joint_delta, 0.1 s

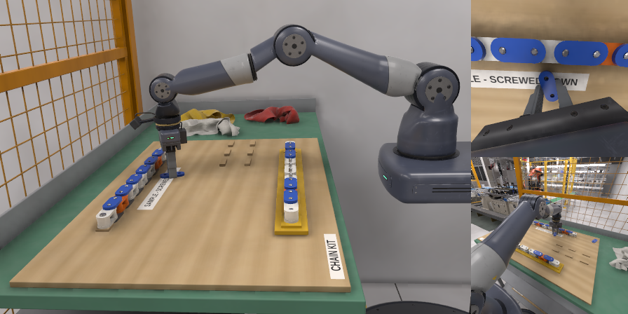R joints -6 75 25 0 79 -13, 728 74 25, 0 0 -100, 34 -94 0, 27. Torso joints 505. Base. Camera 398 1256 422, 13 -95 -29, -99 -12 -5

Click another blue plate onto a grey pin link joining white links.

R501495497500508499473 B500500500
